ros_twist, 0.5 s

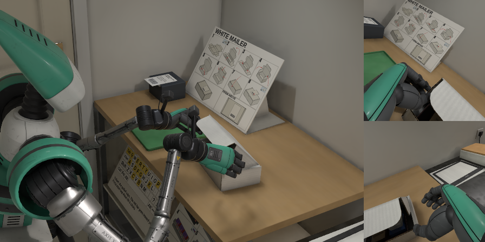R 601 -133 955, 46 54 -70, 76 -65 0, 50, tips 15 15 125, 21 80 126, 4 79 125, -13 80 121, -28 81 109. L 647 106 930, 76 -45 -47, -51 -86 0, 1, tips 16 -37 125, 22 -53 126, 4 -52 124, -13 -56 121, -28 -50 109. Base. Camera -96 -1323 1834, 37 80 -48, 91 -41 2

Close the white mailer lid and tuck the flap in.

right_twist: {linear: {x: 0.053, y: 0.061, z: 0.123}, angular: {x: -0.64, y: 0.55, z: 0.85}}
right_gripper: {position: 0.052}
right_thumb: {thumb_x: 0.000, thumb_y: 0.000, thumb_z: 0.000}
right_index: {index_x: 0.000, index_y: 0.000, index_z: 0.000}
right_middle: {middle_x: 0.000, middle_y: 0.000, middle_z: 0.000}
right_ring: {ring_x: 0.000, ring_y: 0.000, ring_z: 0.000}
right_little: {little_x: 0.000, little_y: 0.003, little_z: 0.000}
left_twist: {linear: {x: 0.000, y: 0.000, z: 0.000}, angular: {x: 0.00, y: 0.00, z: 0.00}}
left_gripper: {position: 0.000}
left_thumb: {thumb_x: 0.000, thumb_y: 0.000, thumb_z: 0.000}
left_index: {index_x: 0.000, index_y: 0.000, index_z: 0.000}
left_middle: {middle_x: 0.000, middle_y: 0.000, middle_z: 0.000}
left_ring: {ring_x: 0.000, ring_y: 0.000, ring_z: 0.000}
left_little: {little_x: 0.000, little_y: 0.000, little_z: 0.000}
cmd_vel: {linear: {x: 0.000, y: 0.000}, angular: {z: 0.000}}
